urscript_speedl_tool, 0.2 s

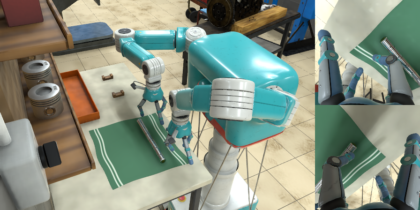R -12 759 955, -1 100 0, 92 1 39, 71, tips 0 -47 123, 96 0 109, 0 37 123, -96 0 108. L 84 756 747, 1 100 0, -92 1 -40, 35, tips 0 24 123, 94 0 111, 0 -24 123, -92 0 112. Base. Camera 814, 1 60 80, 100 -1 0

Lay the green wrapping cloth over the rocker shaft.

speedl(in_tool([0.017, 0.009, 0.011, -0.04, 0.01, -0.12]), a=5) # right
rq_move(147) # right
set_thumb([0.000, 0.021, 0.000]) # right
set_index([0.000, 0.000, 0.000]) # right
set_middle([0.000, -0.034, 0.001]) # right
set_ring([0.000, 0.000, 0.000]) # right
speedl(in_tool([-0.021, 0.001, 0.014, 0.00, 0.00, 0.00]), a=5) # left
rq_move(185) # left
set_thumb([0.000, 0.000, 0.000]) # left
set_index([0.000, 0.000, 0.000]) # left
set_middle([0.000, 0.000, 0.000]) # left
set_ring([0.000, 0.000, 0.000]) # left
set_base([0.000, 0.000, 0.00])
